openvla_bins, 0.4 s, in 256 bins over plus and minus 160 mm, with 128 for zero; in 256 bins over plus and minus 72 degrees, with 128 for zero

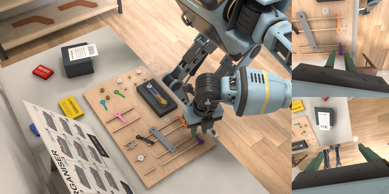R -218 -461 1051, 3 63 78, -55 -64 54, 110. L 172 111 926, 3 63 78, 96 -24 16, 27. Base. Camera 860, -3 -63 -78

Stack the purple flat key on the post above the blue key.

128 128 128 128 128 128 255 136 140 126 128 133 133 63 128 128 128
